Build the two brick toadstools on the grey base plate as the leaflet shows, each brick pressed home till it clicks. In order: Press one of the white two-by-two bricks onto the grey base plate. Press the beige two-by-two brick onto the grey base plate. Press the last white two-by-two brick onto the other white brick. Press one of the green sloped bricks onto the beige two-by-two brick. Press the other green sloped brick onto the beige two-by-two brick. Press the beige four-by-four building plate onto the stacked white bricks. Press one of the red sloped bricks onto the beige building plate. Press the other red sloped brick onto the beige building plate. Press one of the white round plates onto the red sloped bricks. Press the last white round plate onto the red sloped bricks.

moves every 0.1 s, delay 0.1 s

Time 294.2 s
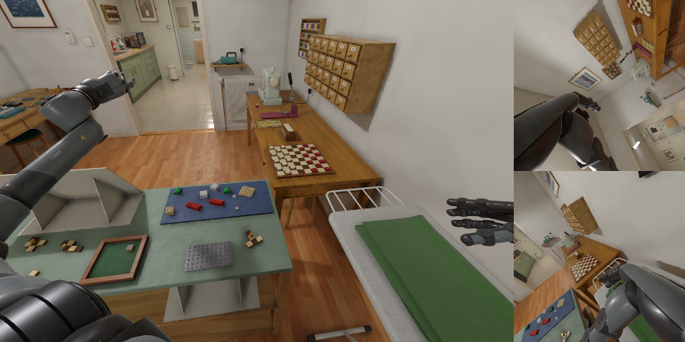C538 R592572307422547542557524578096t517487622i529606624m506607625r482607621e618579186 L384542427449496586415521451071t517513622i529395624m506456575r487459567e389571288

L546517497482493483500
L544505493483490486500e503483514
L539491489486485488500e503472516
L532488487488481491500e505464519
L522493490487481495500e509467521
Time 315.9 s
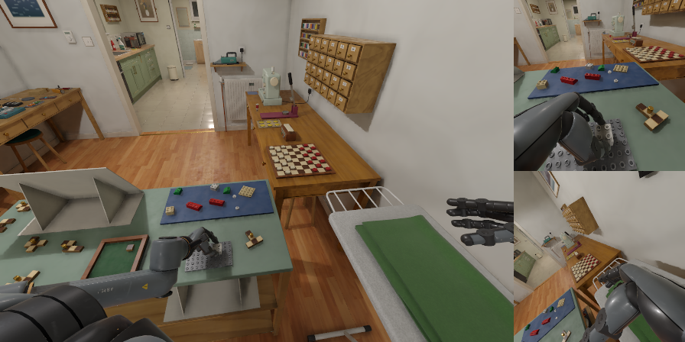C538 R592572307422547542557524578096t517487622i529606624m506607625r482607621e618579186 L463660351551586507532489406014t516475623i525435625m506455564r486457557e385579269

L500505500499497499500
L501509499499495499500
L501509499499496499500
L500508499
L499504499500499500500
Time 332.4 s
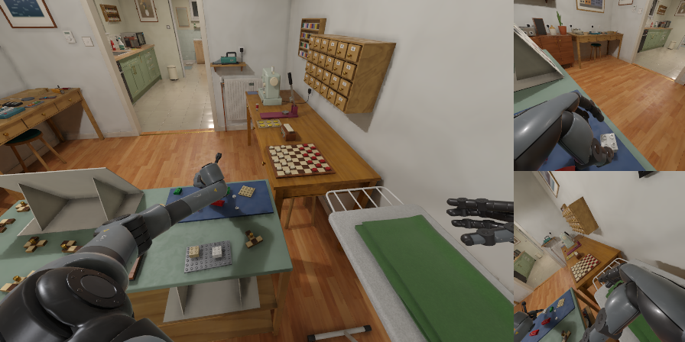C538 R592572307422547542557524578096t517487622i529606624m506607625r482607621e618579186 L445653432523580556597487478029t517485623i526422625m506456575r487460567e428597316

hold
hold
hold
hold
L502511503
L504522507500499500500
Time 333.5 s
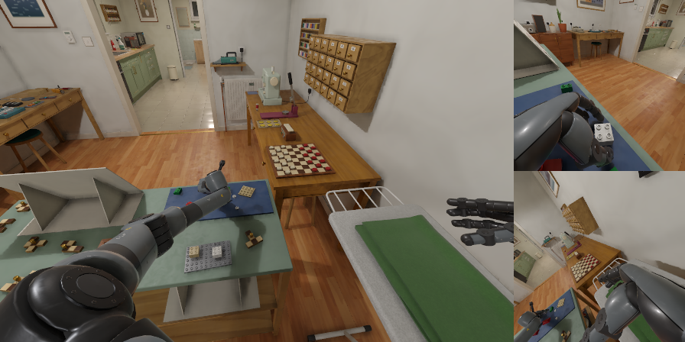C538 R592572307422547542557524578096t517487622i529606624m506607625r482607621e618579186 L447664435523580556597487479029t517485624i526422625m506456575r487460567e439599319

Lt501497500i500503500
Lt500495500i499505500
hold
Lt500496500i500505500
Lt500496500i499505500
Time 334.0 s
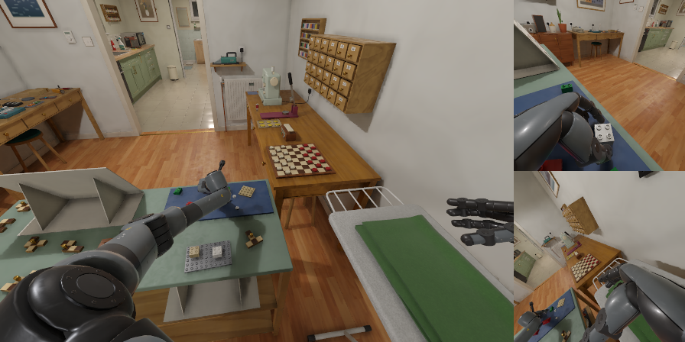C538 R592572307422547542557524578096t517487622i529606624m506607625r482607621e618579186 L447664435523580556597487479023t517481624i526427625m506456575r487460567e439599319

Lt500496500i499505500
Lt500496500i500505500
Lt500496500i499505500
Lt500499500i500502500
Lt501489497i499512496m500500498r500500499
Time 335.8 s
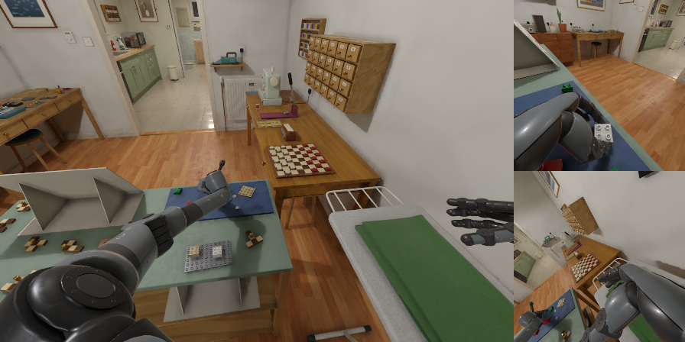C537 R592572308422547542557524578096t517487622i529606624m506607625r482607621e618579186 L447664435523580556597487479013t514475623i525435624m506456565r487459558e439599319

hold
hold
L500490500
L501478498500501500500
L501469487500505500500e463492490
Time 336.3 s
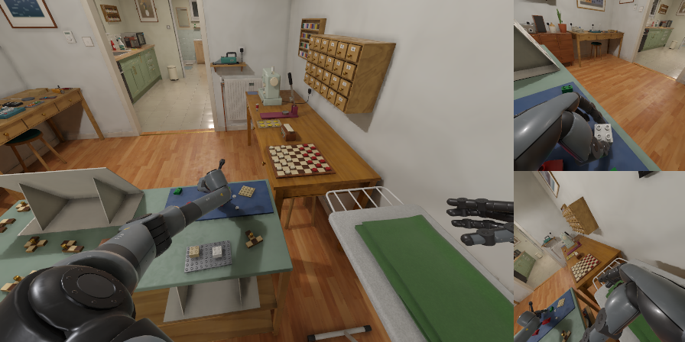C538 R592572307422547542557525578096t517487622i529606624m506607625r482607621e618579186 L447661435523580556597487479013t514475623i525435624m506455564r487458557e438599319

L503467473500510500500t508470489m500500499r500499499
L505474460500515500500
L508484451500517500500
L509491447499517500500e451484467
L510495447499518499500e457479469
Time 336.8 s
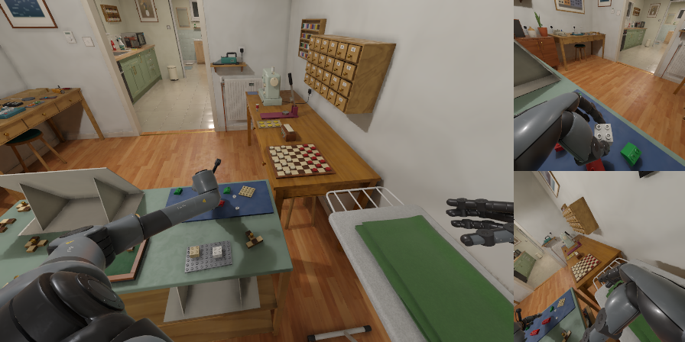C537 R592572308422547542557524578096t517487622i529606623m506607625r482607621e618579186 L451648416534580550590488458013t515474623i525434625m506455563r486457556e413595307

L510497446500518499500t508471490i498530487e462477468
L509496446500518500500
L510496446499518500500
L510497446499517499500
L510497447500517499500e479471473
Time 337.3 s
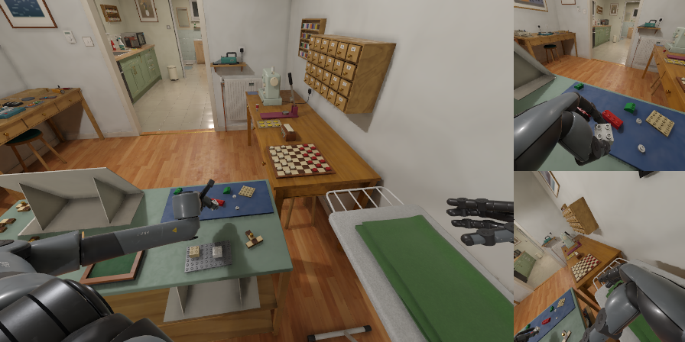C537 R592571308422547542557524578096t517487622i529606624m506607625r482607621e618579186 L456646386548580535571488431014t516475623i525434625m506455563r486457556e393582290

L510497447500518499500
L510500447500518499500
L509504449500517500500
L508514457500516500500e494495477
L506523468500513499500
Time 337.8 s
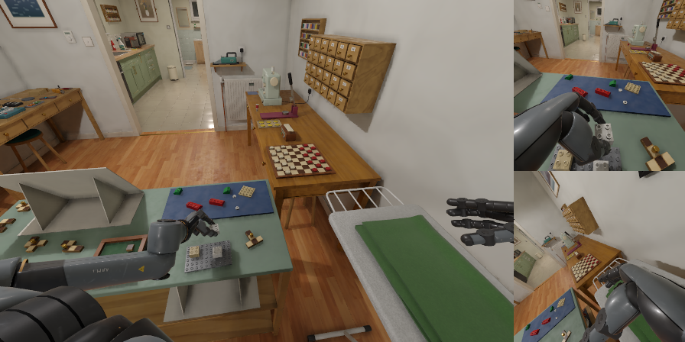C537 R592572308422547542557524578096t517487622i529606624m506607625r482607621e618579186 L462647358557580519546488412014t516475623i525434625m506455563r486457556e384570274

L503525483499507499500
L501520495
L500511500500501500500
L500504500
hold
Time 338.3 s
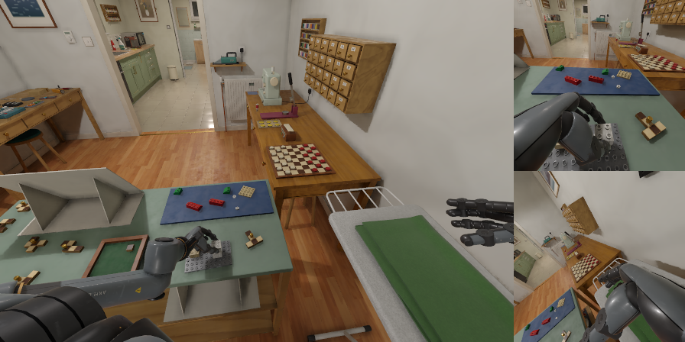C538 R592572307422547542557524578096t517487622i529606623m506607625r482607621e618579186 L463657351558580513537487408014t516475623i525434625m506455563r486457556e384576268

hold
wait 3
L500499500
hold
hold
hold
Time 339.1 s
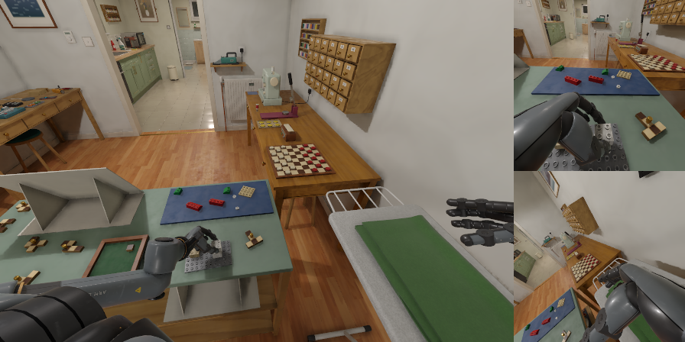C538 R592572307422547542557524578096t517487622i529606624m506607625r482607621e618579186 L463657351558580513537487408014t516475623i525434625m506455563r486457556e384576268

L500504499
L500508497499500500500
L500508498
L500507499
L499504499
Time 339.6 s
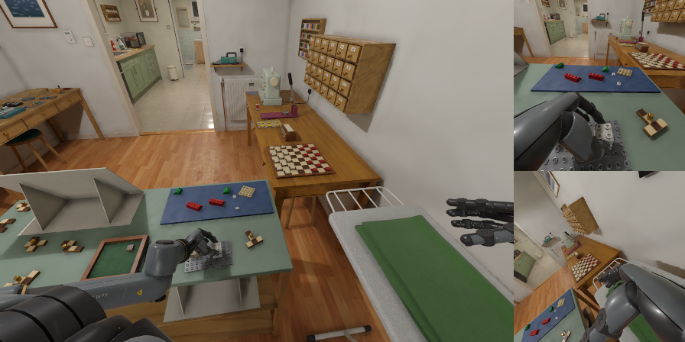C538 R592572307422547542557524578096t517487622i529606624m506607625r482607621e618579186 L463659350558580512537487408014t516475623i525434625m506455563r486457556e385578268

hold
L500501498
L501501498
L502501500
L502501502
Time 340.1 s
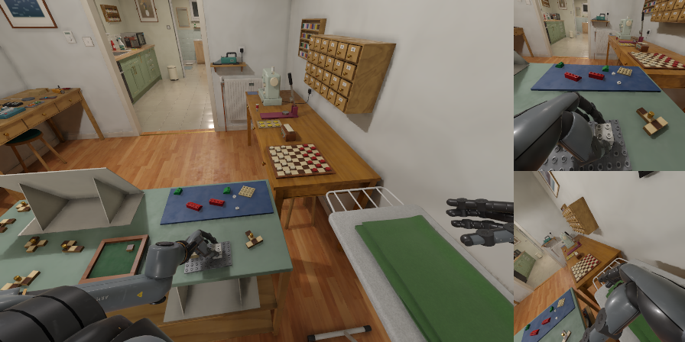C537 R592572307422547542557524578096t517487622i529606624m506607625r482607621e618579186 L463660350558580512537487408014t517475623i525434625m506455563r486457556e385579267

L501501503
L499501503e500498505
L497501501
L496501499
L499502498
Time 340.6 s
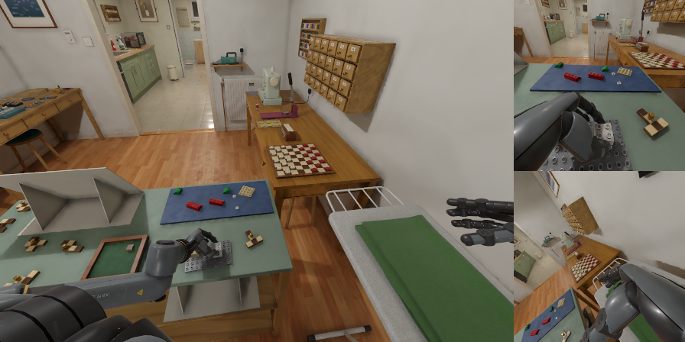C538 R592572307422547542557524578096t517487622i529606624m506607625r482607621e618579186 L463660351558580512537487408014t517475623i525434625m506455563r486457556e385578268

L501503499
L501508499
L501512499
L500512498
L500512498t503471489i498529487
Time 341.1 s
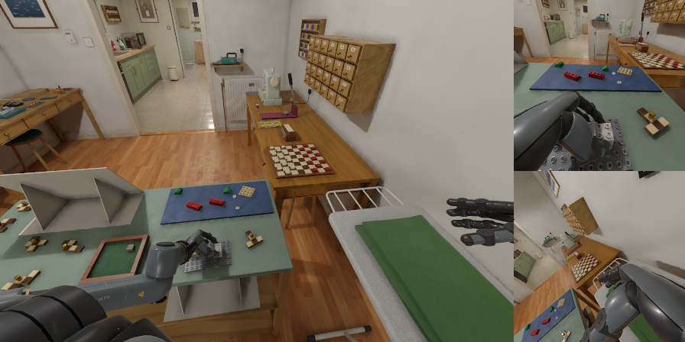C537 R592572308422547542557524578096t517487622i529606623m506607625r482607621e618579187 L463661351559580513537487408014t518475623i525434625m506455563r486457556e386580268

L500513499
L501512499
L499512498
L498511497
L499507498
L500503498
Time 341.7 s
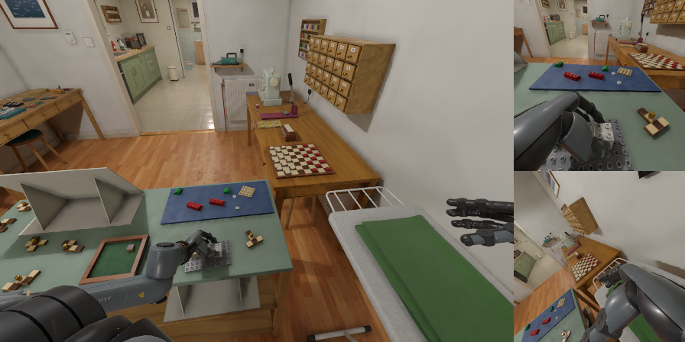C537 R592572308422547542557524578096t517487622i529606623m506607625r482607621e618579187 L463661351559580513537488408014t517475623i525435624m506455563r486457556e386581267

L501503498
L501503499
hold
hold
L500503499t503477494i498522492
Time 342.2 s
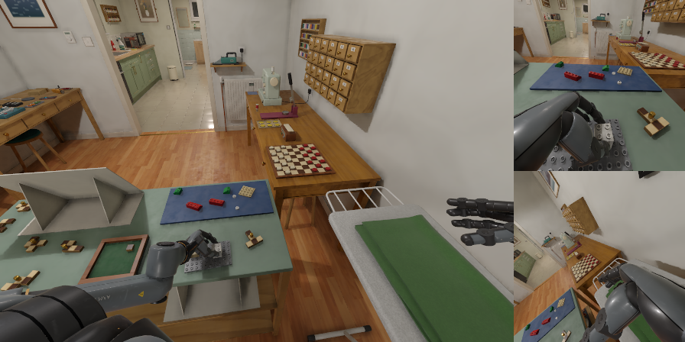C537 R592571308422547542557524578096t517487622i529606624m506607625r482607621e618579186 L463661351558580512537487408014t516475623i525435624m506455563r486457556e385580268

L500502499t501492499i499508498
L500501499t500501500i500499500
L500501499t500501500i500499500
L500500499t500501500i500499500
L499497500t500502500i500498500
L497489500t500506500i500495500m500500502r500501502e496486503
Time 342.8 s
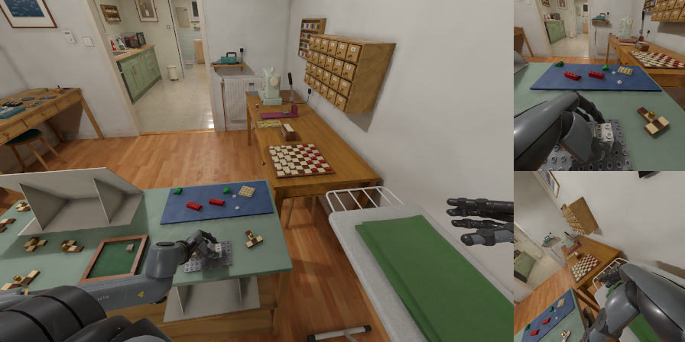C538 R592572307422547542557524578096t517487622i529606624m506607625r482607621e618579186 L463661350558580512537487408017t516477623i525432625m506455563r486457556e385579267

L494479501t500504500m500501504r500501504e494475505
L490472510500501501500t501507500i501492500m500502507r500502506
L490469522500503502500t501504500m500501507r500502506
L493475536499504503500m500500506r500501505
L496485548499504503500m500499505r500501504
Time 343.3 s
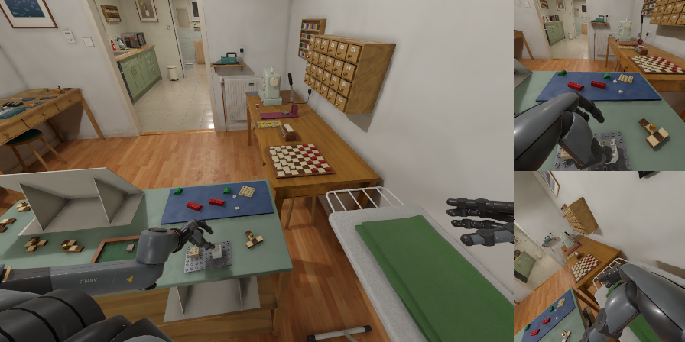C537 R592572308422547542557524578096t517487622i529606624m506607625r482607621e618579186 L459649355557581511536487407028t517484623i526424625m506457570r487459562e383565273

L499492554500504503500r500500503
L498496555500504504500m500500502
L497496555500503504500e516502535
Re500503501 L498496555500503504500e516513529
L500498553500504503500
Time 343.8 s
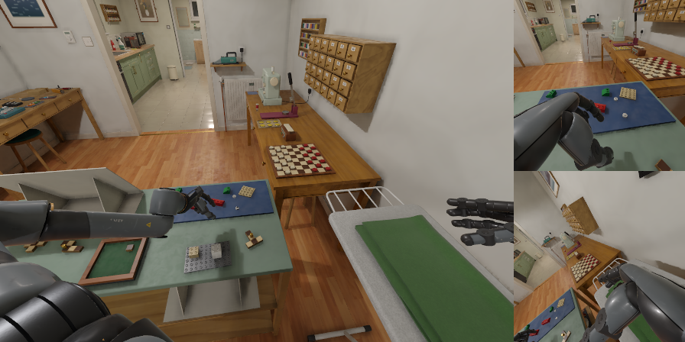C538 R592571307422547542557524578096t517487622i529606623m506607625r482607621e618579186 L457643383553585506529488405030t517485623i526423625m506456575r487460566e390557294

L501497554500504504500
L500499554500504504500
L501499554501504504500
L502503554501504504500
L503507552500504504500
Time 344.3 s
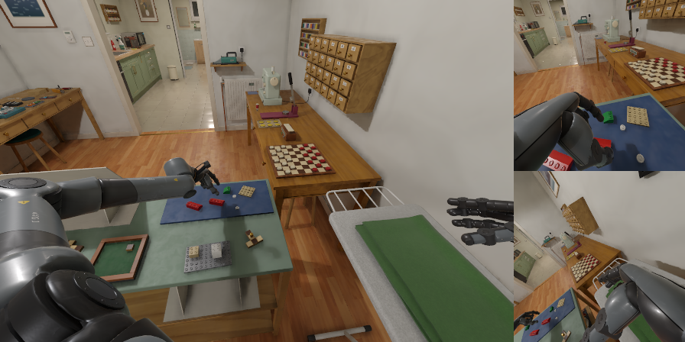C538 R592571307422547542557524578096t517487622i529606624m506607625r482607621e618579186 L457642413549587502523489403030t517485623i526423625m506456575r487460566e403566311

L507517542500504504500
L509526529501503503500
L509527514
L507522503500500502500
L503513499
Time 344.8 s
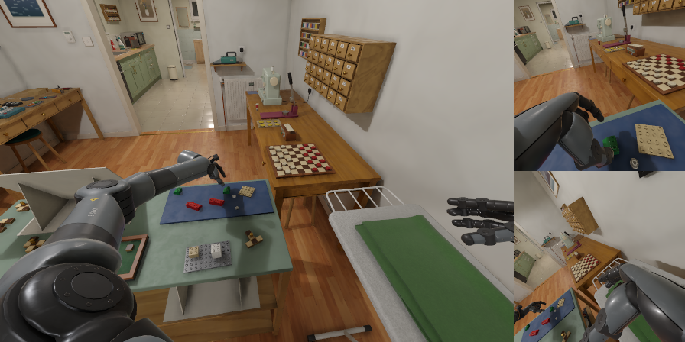C538 R592571307422547542557525578096t517487622i529606623m506607625r482607621e618579186 L460650432545589499517490402030t517485623i526423625m506456575r487460566e423578324

L501505499
hold
hold
hold
hold
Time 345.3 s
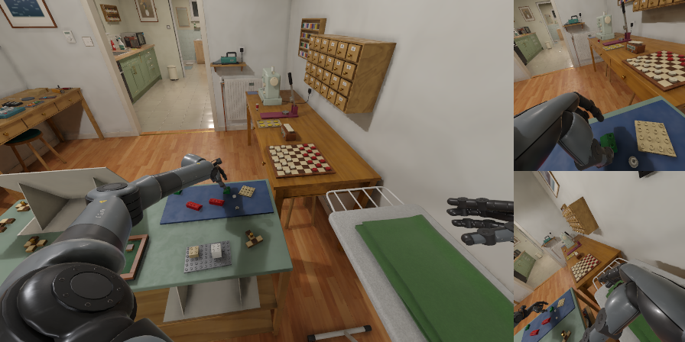C538 R592571307422547542557524578096t517487622i529606624m506607625r482607621e618579186 L461654432544590499518490402030t517485623i526423625m506456575r487460566e426580324

L503511498
L506521497
L507523497500499500500
L505518499
L502510500
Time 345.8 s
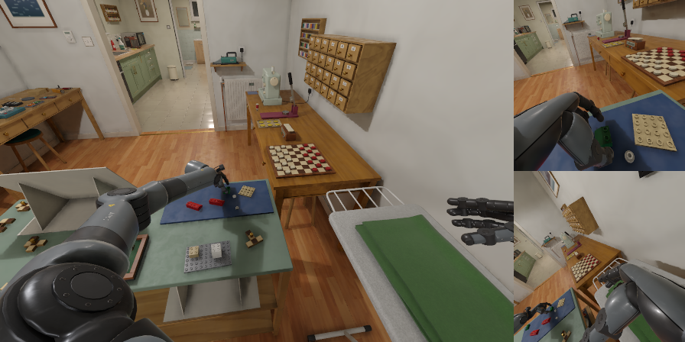C538 R592571307422547542557524578096t517487622i529606623m506607625r482607621e618579186 L463661431544590499518490402030t517485623i526423625m506456575r487460566e429584324

L501503500
hold
Lt500497500i500502500
Lt500495500i500504500
Li500504500
Lt500496500i500505500
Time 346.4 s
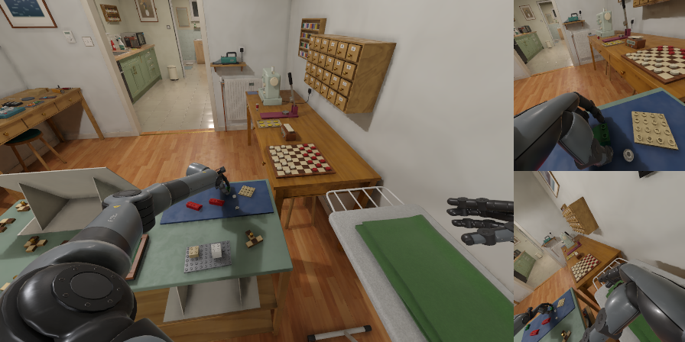C538 R592571307422547542557524578096t517487622i529606624m506607625r482607621e618579186 L463663431544590500518491402025t517482623i526425625m506456575r487460566e431585324

Lt500497500i500504500
Lt500497500i500504500
Lt500497500i500504500
Lt500497500i500504500
Lt500497500i500504500
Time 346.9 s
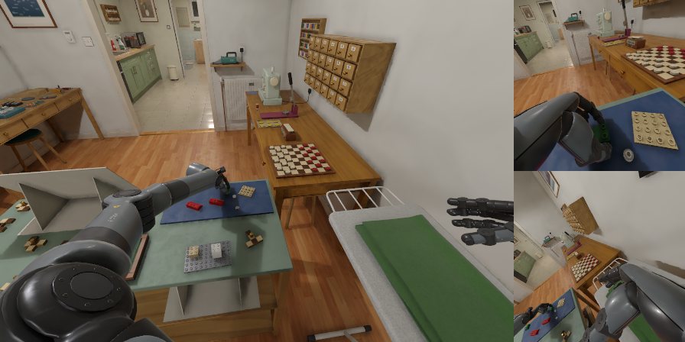C538 R592571307422547542557524578096t517487622i529606623m506607625r482607621e618579186 L463663431544590500518491402018t517478623i526431625m506456575r487460566e431585325

Lt500497500i500502500
Lt500491498i499509497m500500499r500500499
Lt502480495i499520493m500500497r500500497
Lt503471491i497529488
Lt504472491i498527489m500500497r500500497
Lt505470490i498528488m500500497r500500497
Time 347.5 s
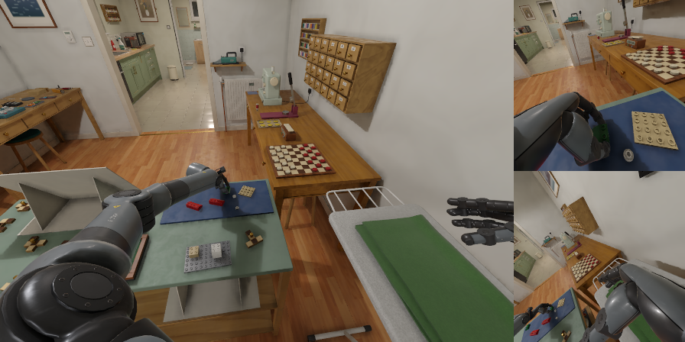C538 R592571307422547542557524578096t517487622i529606623m506607625r482607621e618579186 L463663431544590500518491402014t515475623i525435624m506456572r487460564e431585325

Lm500500497
Lt507471490m500500497r500500497
L499499500m500500497r500500497
L500492499
L501485499t508471490m500500497r500499498
